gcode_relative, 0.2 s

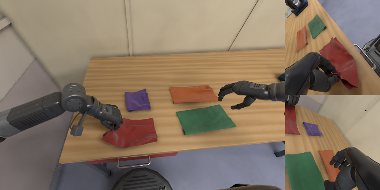R 349 -400 972, 14 12 -98, 75 64 18, 41, tips 14 19 124, 21 75 125, 4 75 126, -13 76 122, -28 78 109. L 327 100 885, -1 13 -99, -4 99 13, 0, tips 17 -44 122, 22 -58 126, 4 -57 125, -12 -51 122, -27 -53 109. Base. Head -6 49. Camera 84 -9 1389, 63 -7 -77, -10 -99 0

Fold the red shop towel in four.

T1 G91 G1 X0.2 Y-0.3 Z-0.2 A0.0 B0.0 C0.0 S41.0
T2 G91 G1 X0.1 Y-15.2 Z8.8 A3.3 B0.1 C-0.2 S0.2
T2 M100 (middle) -0.4 1.4 -0.2
